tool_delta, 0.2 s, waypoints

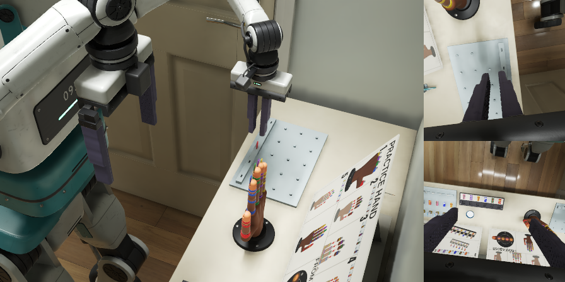R -134 617 617, 0 100 0, 40 0 92, 128. L 104 923 977, 0 100 -1, -91 0 40, 16. Base. Camera 1094, 0 70 71, 100 1 0

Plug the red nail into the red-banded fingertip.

R500500500500500500500 L462511536500500500500
